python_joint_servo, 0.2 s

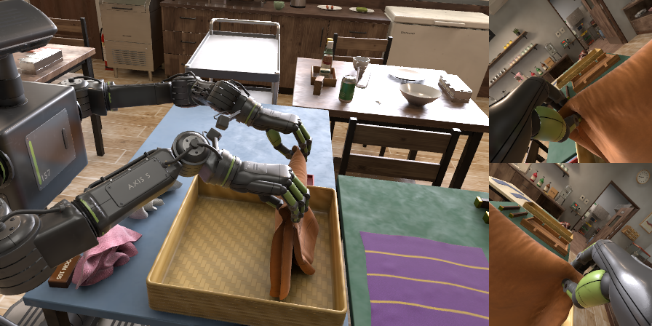R joints 99 37 -85 90 43 -59 60, 677 -140 209, 50 5 -86, 86 8 51, 2, tips 18 45 121, 18 63 126, 5 61 125, -13 56 122, -28 58 110. L joints 91 24 -73 84 35 -66 57, 682 65 206, 50 -5 -86, -86 10 -50, 0, tips 22 -46 121, 18 -62 126, 4 -57 125, -13 -52 122, -28 -54 110. Torso joints 244. Base. Camera 660 -737 667, -11 85 -52, 99 16 5
right.servo_j([1.734, 0.638, -1.475, 1.564, 0.743, -1.021, 1.054])
right.gripper.move(0.002)
right.move_thumb(0.018, 0.045, 0.121)
right.move_index(0.018, 0.063, 0.126)
right.move_middle(0.005, 0.061, 0.125)
right.move_ring(-0.013, 0.056, 0.122)
right.move_little(-0.028, 0.058, 0.110)
left.servo_j([1.596, 0.427, -1.274, 1.472, 0.617, -1.152, 0.988])
left.gripper.move(0.000)
left.move_thumb(0.022, -0.046, 0.121)
left.move_index(0.018, -0.062, 0.126)
left.move_middle(0.004, -0.057, 0.125)
left.move_ring(-0.013, -0.052, 0.122)
left.move_little(-0.028, -0.054, 0.110)
torso.move(0.244)
base.move(0.000, 0.000, 0.000)

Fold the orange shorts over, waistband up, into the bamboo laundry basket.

right.servo_j([1.712, 0.682, -1.472, 1.669, 0.705, -1.061, 1.107])
right.gripper.move(0.000)
right.move_thumb(0.020, 0.072, 0.105)
right.move_index(0.020, 0.039, 0.116)
right.move_middle(0.005, 0.050, 0.120)
left.servo_j([1.567, 0.466, -1.273, 1.580, 0.588, -1.199, 1.037])
left.move_thumb(0.021, -0.076, 0.103)
left.move_index(0.020, -0.035, 0.115)
left.move_middle(0.004, -0.048, 0.120)
left.move_ring(-0.013, -0.052, 0.121)
